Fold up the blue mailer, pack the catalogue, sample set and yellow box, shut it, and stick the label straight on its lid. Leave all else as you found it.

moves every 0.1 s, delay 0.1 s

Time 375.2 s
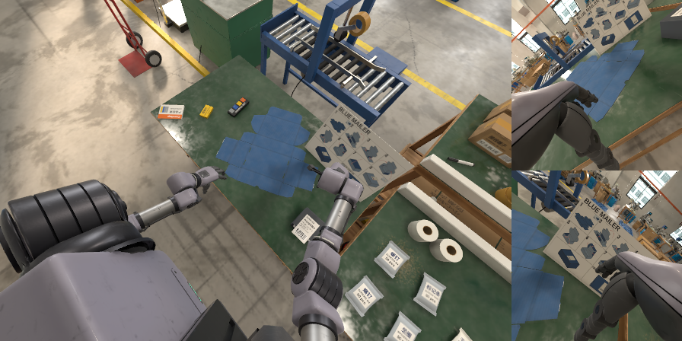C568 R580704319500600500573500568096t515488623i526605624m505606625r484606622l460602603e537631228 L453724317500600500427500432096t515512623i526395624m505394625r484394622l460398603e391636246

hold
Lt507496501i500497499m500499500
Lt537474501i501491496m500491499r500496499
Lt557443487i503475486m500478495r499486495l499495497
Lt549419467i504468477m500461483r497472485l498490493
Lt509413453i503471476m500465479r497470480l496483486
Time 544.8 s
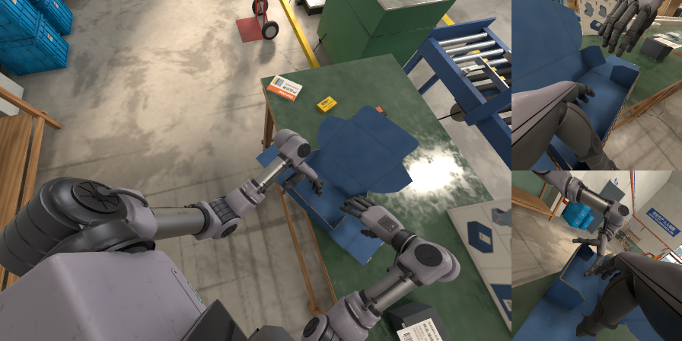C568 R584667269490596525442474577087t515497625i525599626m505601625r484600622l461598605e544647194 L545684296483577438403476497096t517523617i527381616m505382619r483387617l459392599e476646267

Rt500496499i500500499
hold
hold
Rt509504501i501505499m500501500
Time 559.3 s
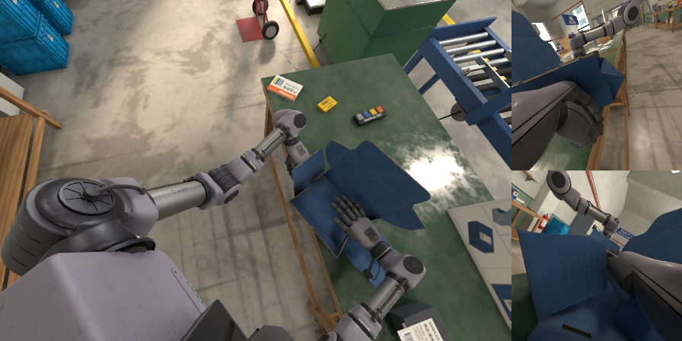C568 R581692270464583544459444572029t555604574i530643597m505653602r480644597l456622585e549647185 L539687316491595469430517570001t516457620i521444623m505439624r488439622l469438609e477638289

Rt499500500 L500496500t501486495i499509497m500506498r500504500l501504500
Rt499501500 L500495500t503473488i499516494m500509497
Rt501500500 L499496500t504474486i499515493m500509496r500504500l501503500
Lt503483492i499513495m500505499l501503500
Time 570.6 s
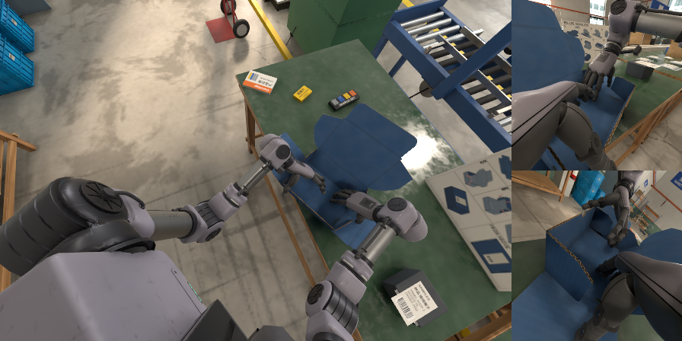C568 R589692281499600503433497574096t515489622i526606624m505607625r484607621l461599605e546638214 L546681295505578437400500491096t517525617i527381617m505381618r483381613l458388596e466650265

Rt500504501m500496502 L497513499499501518500
L497514500500501512500
L497510500500500507500
Rm500495502
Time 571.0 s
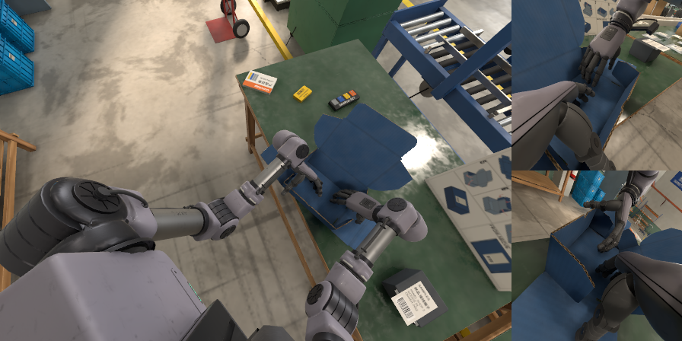C568 R589692281499600503433497575096t514489622i526606624m505607625r484607621l461599605e546638214 L546684295484575436404474493096t515527616i527381617m505381618r483382613l458388596e476646266

Rt500503501 L494511498
Lt498499500r500497500
Rm500495503
Rt501503501 Lr500496500
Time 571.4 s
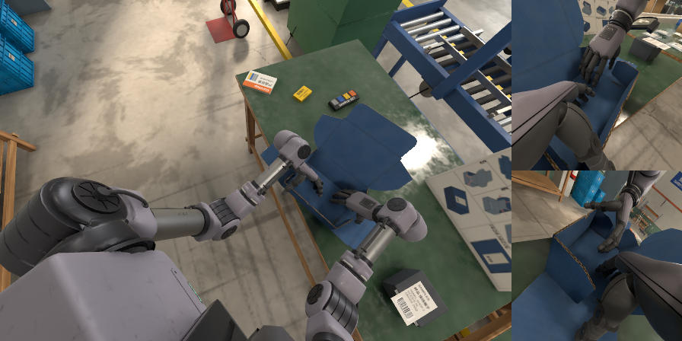C568 R589692282499600503433497574096t515489623i526606624m505607625r484607621l461599605e546638214 L546684295484576437404474493096t515525617i527381617m505381618r483383614l458388596e476646266

hold
Lr500495499
Rm500495502
Lr499494498
Lr499493498
hold
Lt497502500r499493497
Lr499492497
Lr499492496
Rm500495501 Lt497503498
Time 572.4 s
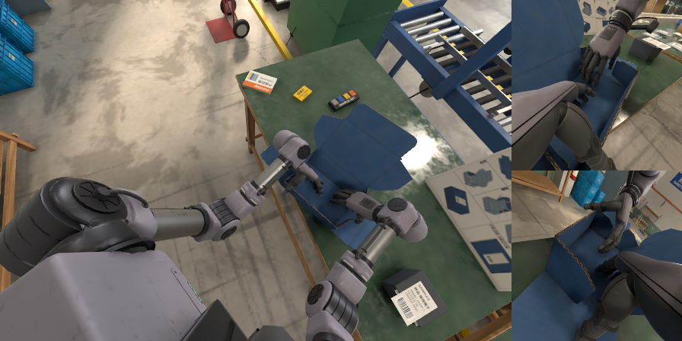C568 R589692282499600503433497574096t515489623i526606624m505607626r484607621l461599605e546638214 L546684295485576437404475493096t515524618i527381617m505381618r483383615l458388596e476646265

Lt497503498r499491496
Lt498502498
Rt501503500 Lt498501498
R498506497 Lr499490496
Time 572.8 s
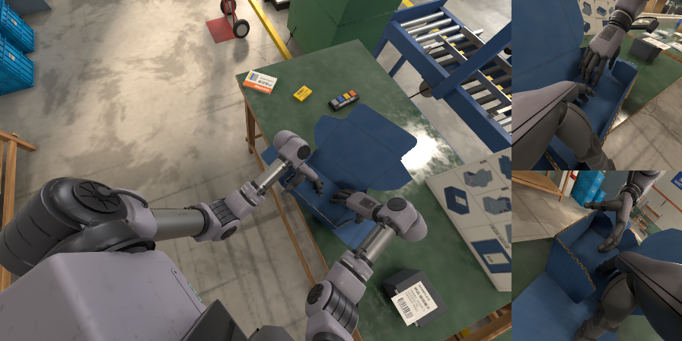C568 R589692282499600503433498574096t515489623i526606624m505607625r484607621l461599605e546638214 L546684295485576437404475493096t515527616i527381617m505381618r483383614l458388596e476646265

R499493499497502499500 Lt498501499
R503476501m500494502
R512460504499502500500t500498501m500500501 Lt497503498r499490495
R521455503499503500500m500504499
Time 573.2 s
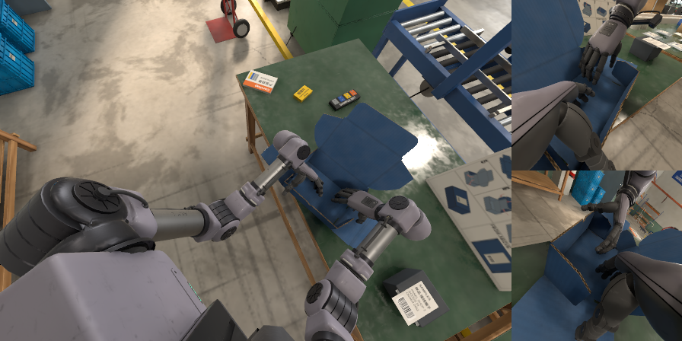C568 R589687282500600501434499575096t516492623i526606624m505602627r484607621l461600604e546637215 L546684295485576437403475492096t515525617i527381617m505381618r483381614l458388596e476646265

R526457497499503500500t499497500
R529461489499503500500 Lt497503498r499490496
R531471477500504500500 Lr499490496
R528484467500504500500t500499500
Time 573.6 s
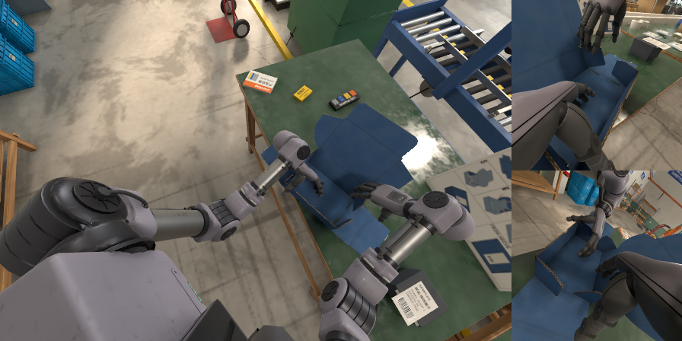C568 R600668280500600500438500578096t515489623i526606624m505606626r484607621l461600604e555632216 L546684295485576437404475492096t515525617i527381617m505381618r483381614l458388596e476646265

R515503459 Lt498503498
R502518456500502501500
R491527458 Lr499489495
R485532464
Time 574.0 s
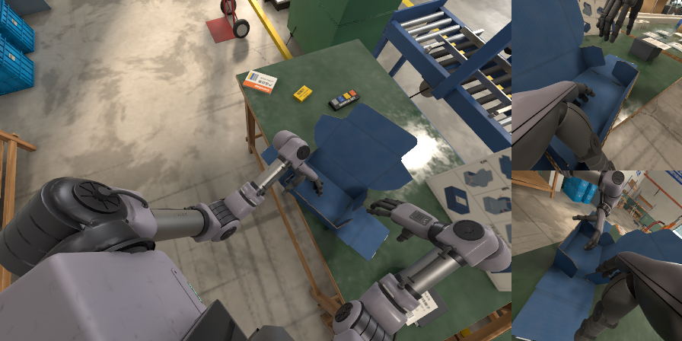C568 R608667264500600500441500581096t515488623i526606624m505606626r484607621l461600604e560637202 L546684295485576437403475492096t515525617i527381617m505381618r483382614l458388596e476646265

R481535473
R481536484 Lr499489494
R483535501
R484528517500499500500
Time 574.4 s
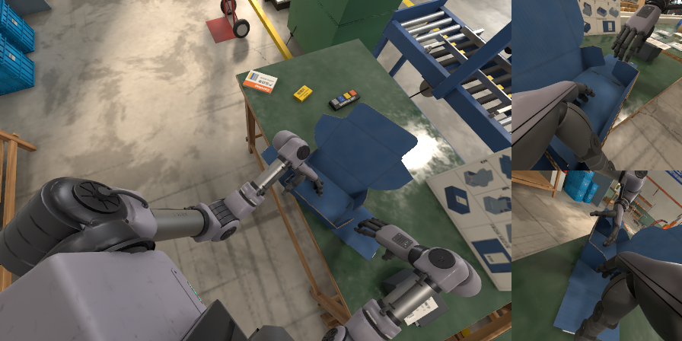C568 R600682252500600500442500581096t515488623i526606624m505606626r484607621l461600604e553645189 L546684295485576437403475492096t515525617i527381617m505381618r483381614l458388596e476646265

R482514529
R479504534500498499500 Lt498504497
R475500532500497499500
R472500524500496500500
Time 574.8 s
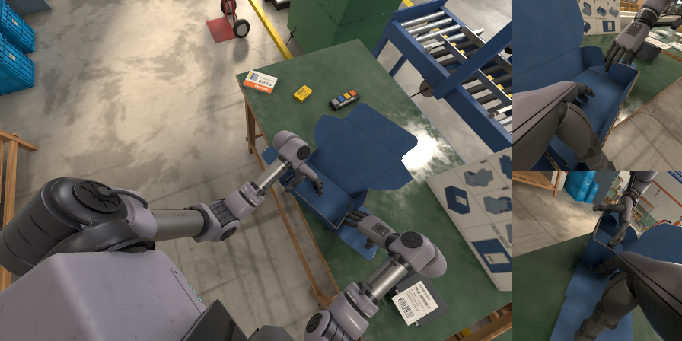C568 R592689262500600500440500580096t515488623i526606624m505606626r484607621l461600604e545645199 L546684295485576437404475492096t515527616i527381617m505381618r483381613l458387596e476646265

R471500510500497500500l499503498 Ll500499499
R475500499500497500500 Lt499494504i500504502m500502501r500500502l500502501
R486500496l499504498 Lt500489507i500507503m500503501r501506505l501505503
Rl499503498 Lt500483509i500509503m500505501r501507505
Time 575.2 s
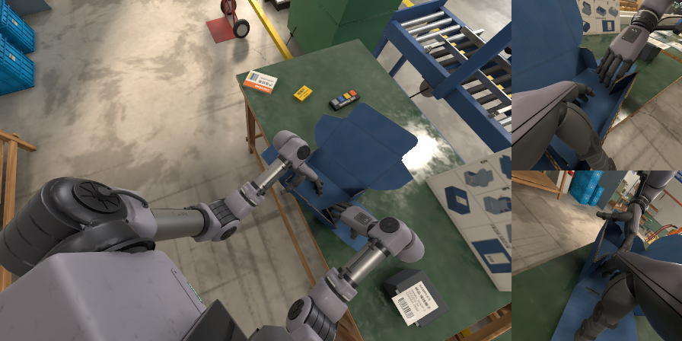C568 R580689268500600500436500577096t515488623i526605624m505606626r484607621l461600604e534646204 L546684295485576437404475493096t515532613i527382617m505381618r483381613l458389597e476646265

Lt499486507m500503501
R502499501l500501500 Lt499491504i500502501
R510493509 Lt499496502i500499500
R517483513502500501500 Lt499499501i500498500m500499500
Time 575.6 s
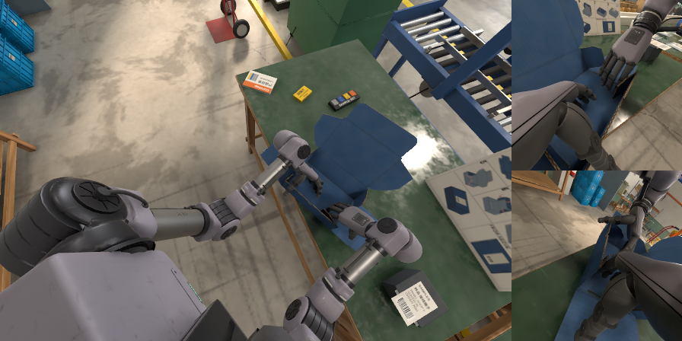C568 R580689268500600500436500577096t515488623i526605624m505606626r484607621l461600604e534646204 L546684296485576437403475493096t516520620i526390620m505385619r483384616l460395601e476646266

R515469507507501503500 Lt499500500i500498500r500505503l499498498
R508460498511502505500 Lt499502499i500497499
R504456493512502506500 Lt499503498m500499499
R503459493511502506500 L493511497t499503498i500498499
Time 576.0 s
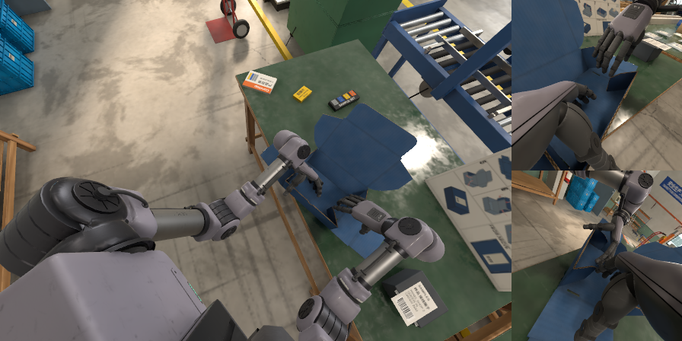C568 R586676272496599509437491577096t515488623i526606624m505606626r484607621l460602603e542644204 L547684296485577437403475493096t516522619i527388620m505384619r483385617l460396602e476646266

R501477496507501504500 Lt499503498i500498499m500498499
R498494498
Lt499502499m500499500
hold
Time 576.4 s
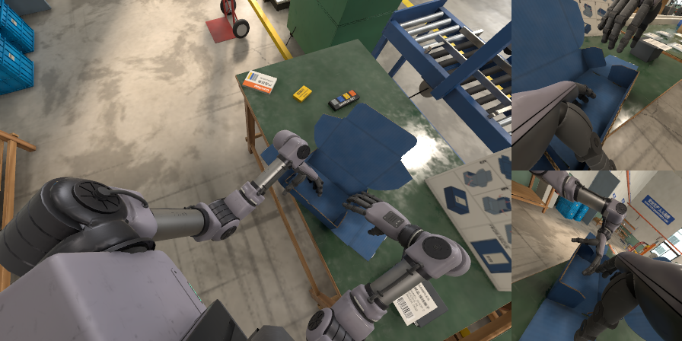C568 R587665271492598520439479577096t515488623i526606624m505606626r484607621l460602603e547645198 L547684296486577437403476492096t516526617i527385618m505383618r483385617l460396602e476646265

hold
hold
Lt499499500
R498502498 Lt499498501
hold
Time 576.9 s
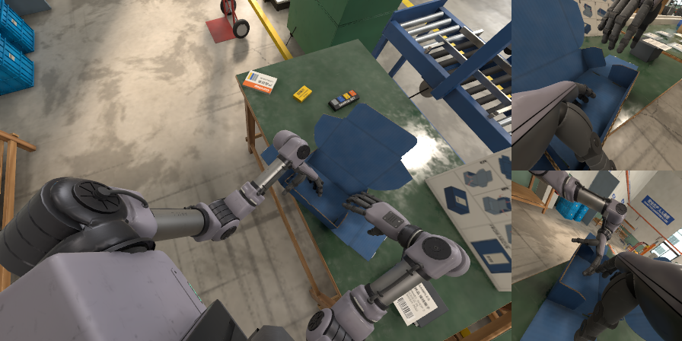C568 R587665271491598520439479577096t515488623i526606624m505606626r484607621l460602603e547645198 L547684296486577437403476492096t516526616i527385618m505382618r483385617l460396602e476646265

hold
Lt499500500m500501501
hold
Rt509505502i500504499m500502500
Rt540530500i502515493m500512498r500504499l500501500
Rt558560485i503524486m500521495r499514495l499505497
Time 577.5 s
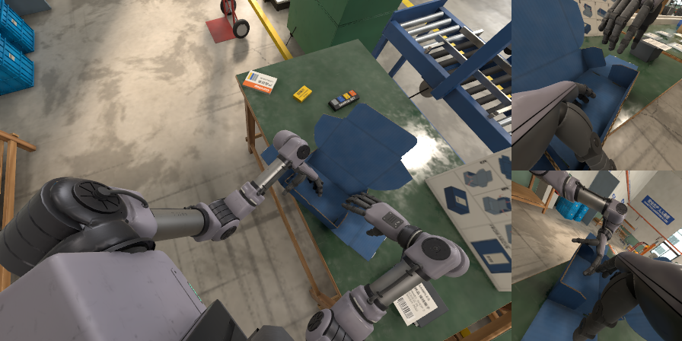C568 R587665271491598520439479577096t521491624i526607624m505607626r484607621l460602603e547645198 L547684296486577437403476492096t516526617i527385618m505383619r483385617l460396602e476646265

Rt547584465i503529479m500538482r498523489l497512491
Rt504586453i503524479m500531483r497526484l496519483
Rt481559465i502515485m500521484l497513487
Rt478528484m500509491r499510492l499506494
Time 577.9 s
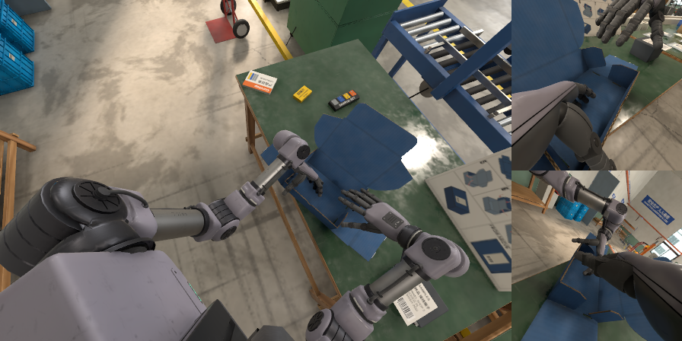C568 R587665271491598520439479577040t575587583i530638604m505647608r481634608l457618590e547645198 L547684296486577437403476492096t516526617i527385618m505383619r483385617l460396602e476646265

Rt488508497r499508492l499502497
R499501499500500501500t495503499 Lt499500500
R503511502501501508500l500502498
R510526507502502517500l500502497
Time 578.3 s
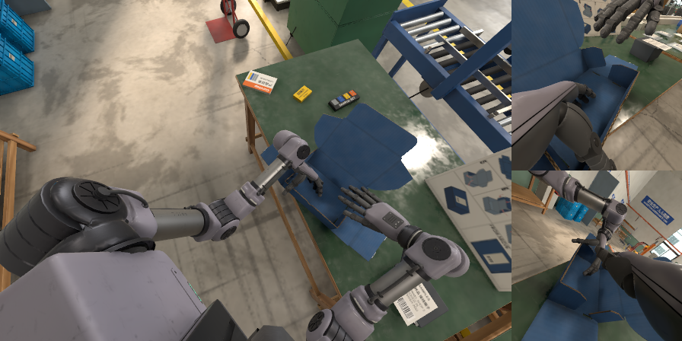C568 R587665271491598520440478577028t557603575i530640601m505653602r480643599l456620588e547645198 L547684296486577437403476492096t516526617i527385618m505383619r483385617l460396602e476646265

R514534508503503523500t501500500r500501499
R515535508504504524500
R511534506503504519500t499500500 Ll500498499
R506532503502503511500t497501500 Lt499500499
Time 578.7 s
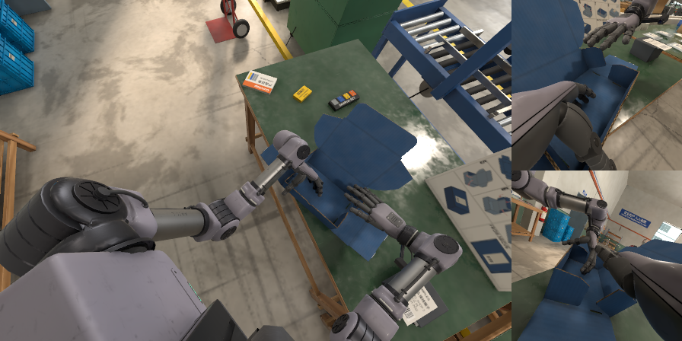C568 R592679275460588525454457578028t558603574i530640601m505653602r480645597l456620588e559639198 L547684296486577437403476492096t516527617i527385618m505383619r483385617l460395602e476646265

R496527499503502503500t496501500
R486519495505501497500t499501500 Lt499500500
R480518491506500494500
R478520489507500493500
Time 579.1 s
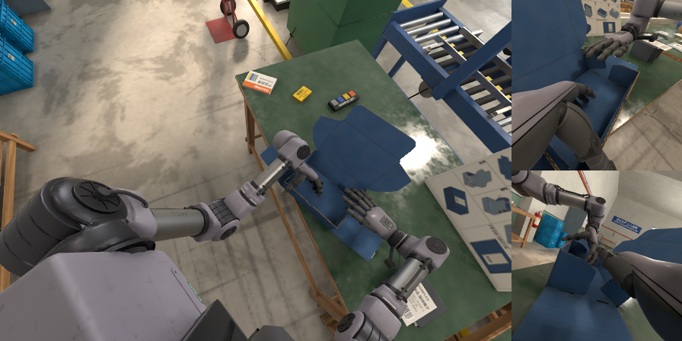C568 R590688275458585532457450575027t555604574i530640601m505653602r480645597l455623584e562637199 L547684296486577437403476492096t516526617i527385618m505383619r483386618l459394601e476646265

R483523491507501495500l501497503
R490524496506501499500l501497503
R496519498503500501500l501497503
Rl501496503 Li500497498m500497498r500497497l499495496
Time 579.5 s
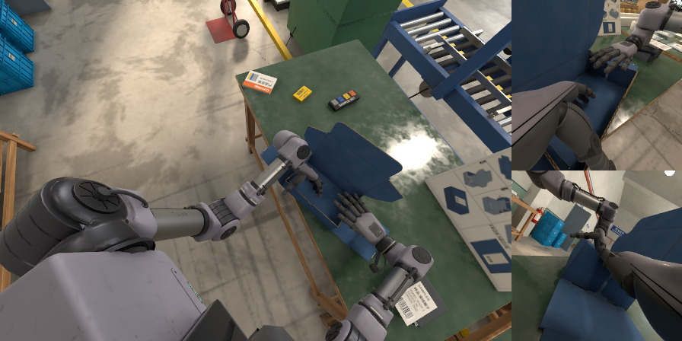C568 R586693274464582544454443568026t552606574i530640601m505653602r480645597l455624583e556643193 L547684296486577437403476492096t515527616i527385618m505383619r483385617l459394601e476646265

R494516494t505498501l501496503 Lt500499500
Rl501496503 Lr499493495
Rl501496503 Lt500501500i500498499m500498499r499492496l499496497
Rt507496501l501496502 L494504500498500506500t500503498i500497498m500498498r499490495l498492493
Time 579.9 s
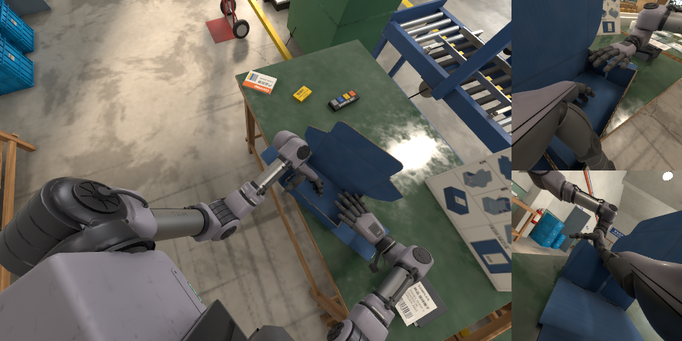C568 R586693275464581546453442567026t551606574i530640601m505653602r480645597l455624583e557642193 L546685295485576437403475493096t515525617i527382616m505380617r483384614l459391599e476646265

Rt506497501l501497502 L495497503498500504500t500502499i500499500m500500499r499492497l499497497
Rt509496501l500499499 L495485506499499498500m500501500r499492497l499497497
R494515495t510496501 L493470505500498490500t499500500m500500501r500498499l500501500
Rt508496501 L485464502501500485500t500497501i500504503m500503503r501505503l500502502
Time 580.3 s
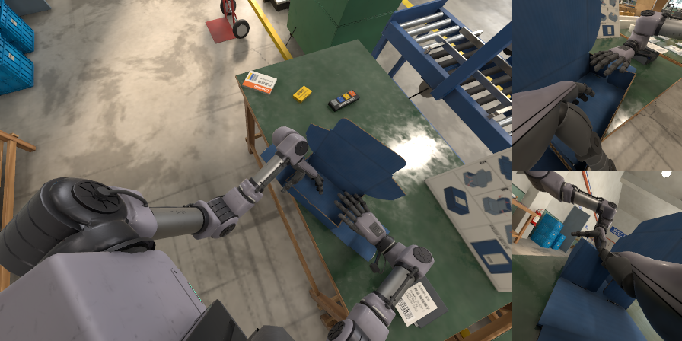C568 R586693275462581544455442568026t553605574i530640601m505653602r480645597l455623582e557642193 L545679297488577437402479493096t515527616i527380616m505380616r482375610l458389597e475646267

Rt508496502l500499502 L476463501502502481500t500494502i499507505m500505504r501510506l501504503
L468470502505504479500t500491504i499510506m500508505r501512508l501506504
L462481504508506480500t500490505i499511506m500509506r501511507l502508505
Rt508496501l501498503 L458495507511507481500t500490505i499511505m500511505r501511506l502508505
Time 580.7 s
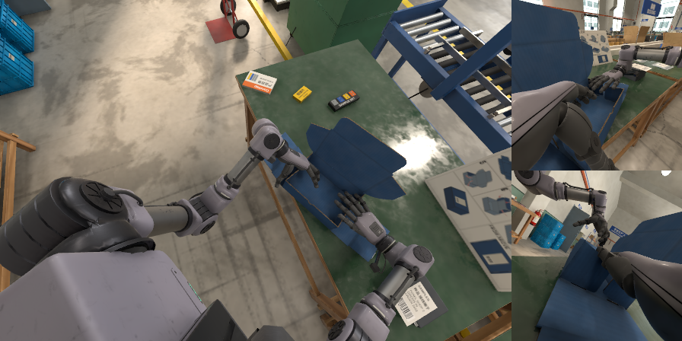C568 R586693275462582543455442568027t554604574i530640601m505653602r480645597l455624582e557642194 L536665299509582443400508497096t515520619i527389622m505386621r483386617l459394601e459651269

Rl501497504 L456509509513507482500t500495502i499511503m500511503r501511503l502508505
Rt509496501 L456517509514507483500i499511501m500511501r501511501l502507504
Rl501497504 L459520507514507483500t500497501i499510500m500511500r501511500l501506503
Rl501497504 L461521505514507483500t500494502i499509500m500511500r501510500l501506503
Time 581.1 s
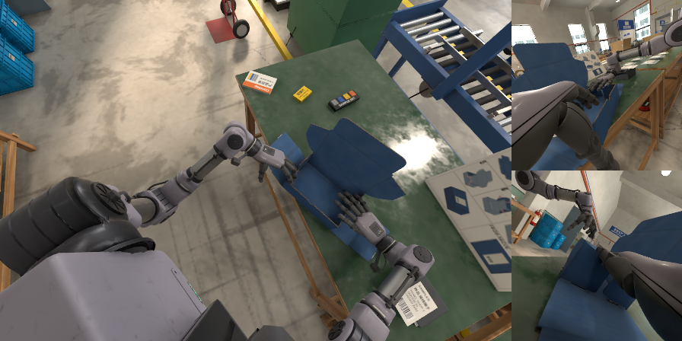C568 R586693275462581544455442568027t555604574i530640601m505653602r480645597l455623583e557642194 L519669305526588459406533512096t515513622i525404626m505400625r485401621l462404606e428650276

Rl501497504 L462523504514507483500t500491502i500505500m500511500r501510500
Rl501497505 L465523503514507483500t500491501i500504500m500505500r501506500l501503501
Rt509495501 L468523503515507483500t500491500i500504500m500504500r500505500l501504501
Rl501497504 L470522506515507483500t500491500
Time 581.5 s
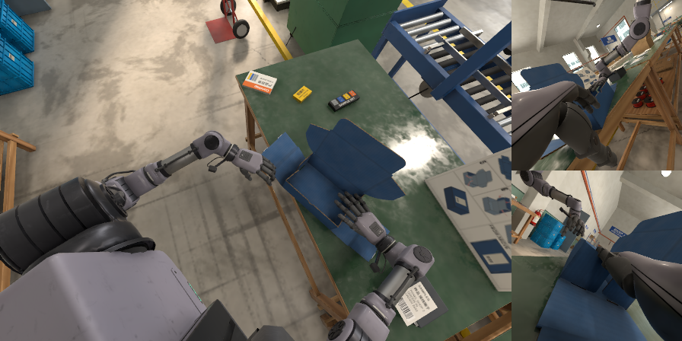C568 R586693275462581544455442568027t554604574i530640601m505653602r480645597l455624582e557642194 L505678308545586475420551531077t515503625i524411626m505411625r485411621l463410609e403639281

Rl501496505 L470521509515507483500t500498500i500501500m500501500r500503500l501503501
Rt509496501l501496505 L475527513512507483500t500488501i499507500m500505500l500502500
Rt510495501l501494506 L481538515509506482500t500499500i500501500m500502500l500502500
Rt511495501l501494507 L497535518505504484500t500497500i500501500m500502500r500501500
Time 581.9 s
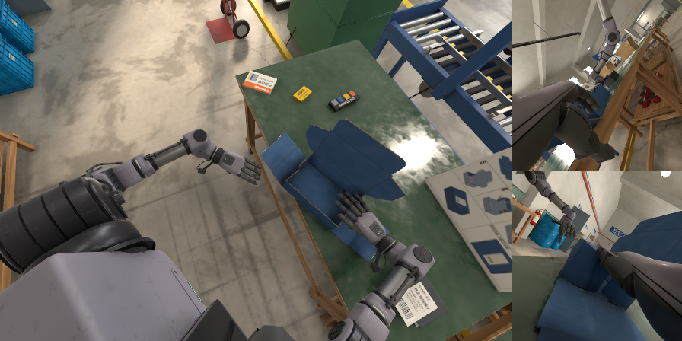C568 R586693275462581544455442568027t553604574i530640601m505653602r480645597l455624583e557642193 L495689314564575486439561550062t515493625i524417626m505415625r486415621l464415610e395633286

Rt510495501 L512526523503503490500t500499499
Rt512495501l501495506 L524514527501502496500
Ri500503496 L528507528t500497500i500502500m500501500
L518503518t500499500i500499500m500499500
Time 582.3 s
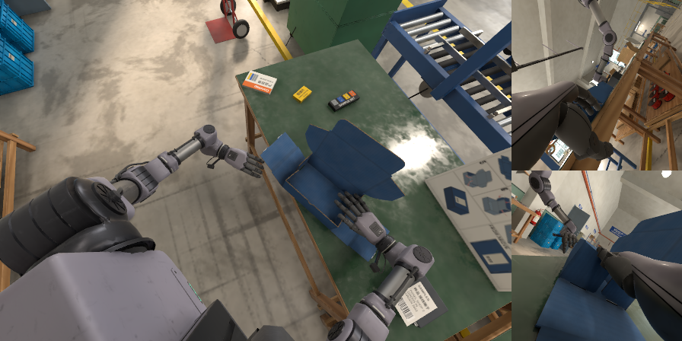C568 R586693275463581544455442568027t554604574i530640601m505653602r480645597l456623584e557642193 L501698323574566486450568554061t515492624i524416626m505416625r486415621l464415609e414641290

Rt511495501 L506501507i500499500m500499500
Rl501494507 Li500499500m500499500
Lm500501500
R494516494498500499500 Lm500501500
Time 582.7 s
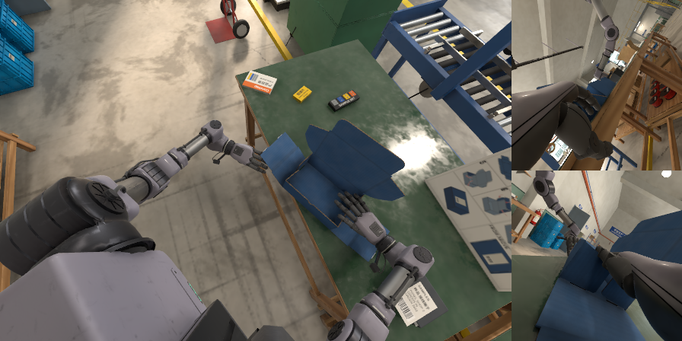C568 R586693275463581545455442568027t555604575i530640601m505653602r480645597l456623585e557642193 L506698329574566486450567554060t515491624i524416626m505415625r486415621l464415609e422641294

hold
Rl501494506
L496502497
L495503496
R493516493
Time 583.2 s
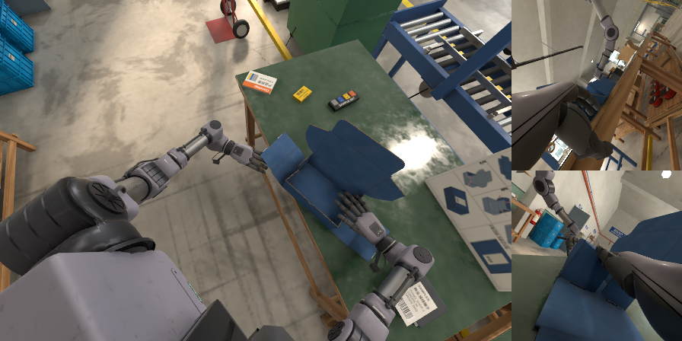C568 R587693275463581545455442568028t555604574i530640601m505653602r480645597l456622586e557642193 L506699329574566486450567554060t515491624i524416626m505416625r486415621l464415609e421641293

Rt511495500l501495506
hold
Rl501495506
hold
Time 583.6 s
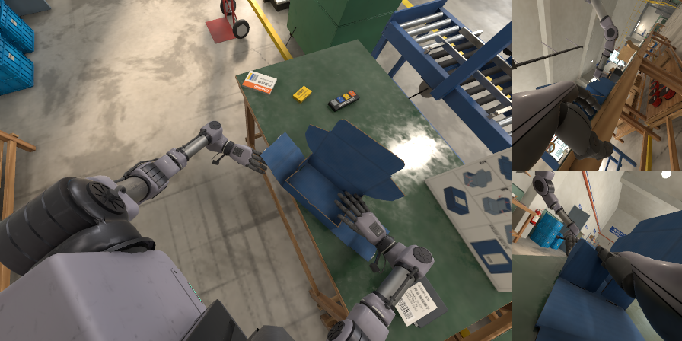C568 R586693275463581545455442568028t556604574i530640601m505653602r480645597l456622585e557642193 L505699328574566486449567554060t515491624i524416626m505416625r486415621l464415609e421641293

Rl501495506
Rl502494506 L505493498501504501500
L515483498502510503500
L521477499502511504500
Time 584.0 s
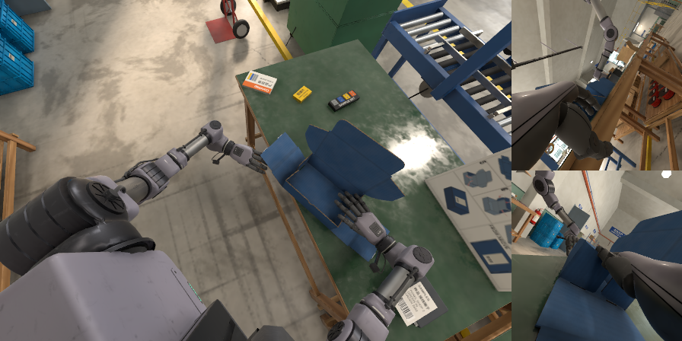C568 R586693275463581545455442568028t556604574i530640601m505653602r480645597l455623584e557642193 L506699328573567486450567555060t515491624i524416626m505416625r486415621l464415609e422641294

L520475499500508504500
L519475498497505505500
Rt510494501 L518475497495502506500
L519473495493501507500m500499500
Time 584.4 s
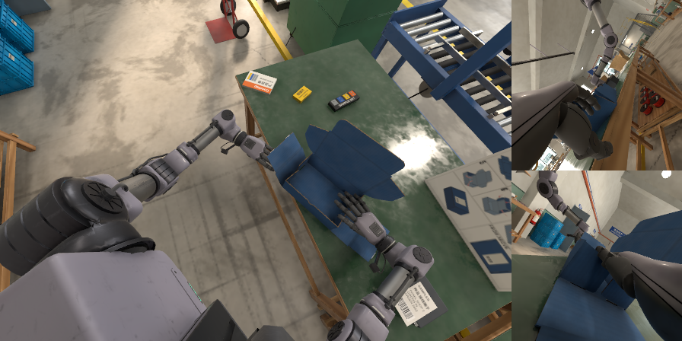C568 R586693275463581545455442568027t556604574i530640601m505653602r480645597l456621586e557642193 L516687328566571476454564562060t515491624i524416626m505416625r486415621l464415609e429641296

Rt510495501 L519475494491500508500t500501500i500499500r500499500
Rt514494501 L521475494491500509500m500498500
Rt513494501 L521476494491500509500
Rt508496501l501496505 L520480492492501508500
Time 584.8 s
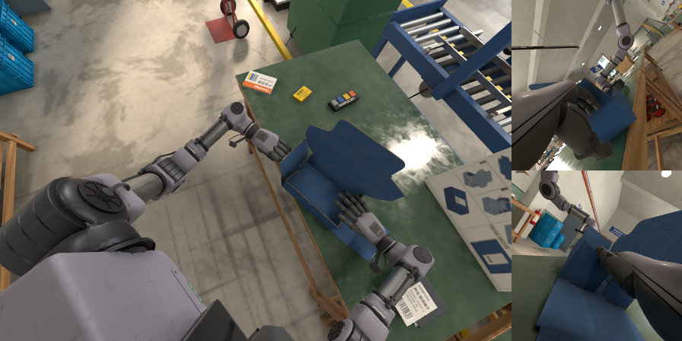C568 R586693275463581545455442568028t555604574i530640601m505653602r480645597l456621586e557642193 L525675326557575467447564555061t515491624i524415626m505416625r486415621l464415609e436642297

L519485490493501506500m500498500
Rl501495506 L517493487496501503500
Rl501495506 L515500484
L514506483501500502500m500501500
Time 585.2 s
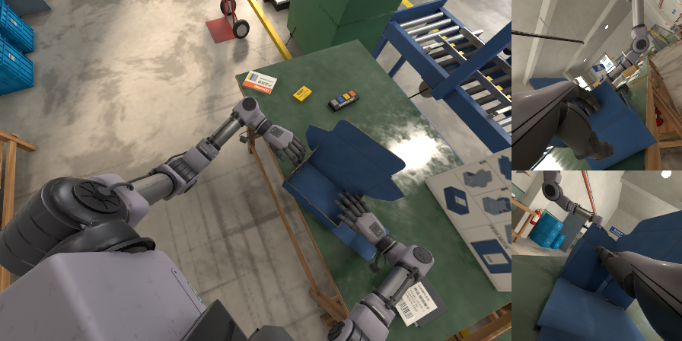C568 R586693275463581545455442568027t555604574i530640601m505653602r480645597l456622585e557642193 L534668323550576459442565549061t515491624i524417626m505414625r486415621l464415609e445642297

L512510483502500504500t500499500i500499500m500501500r500501500
L512513483506500507500i500500499r500502500l500501500
Rl501495506 L512515484509500510500t500493500i500503500m500501500
Rl502494506 L508511488508500509500t500499500i500498500m500502500r500501500
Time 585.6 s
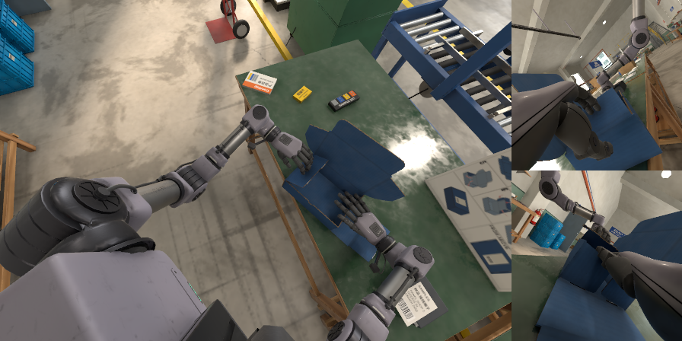C568 R586693275463581545455442568027t555604574i530641601m505653602r480645597l456623585e557642193 L541672317545581462438559552060t515491624i524418625m505415625r486415621l464415609e451645291

L501506494
hold
Rl501495505
Rt509496500l501496505 Lm500502500
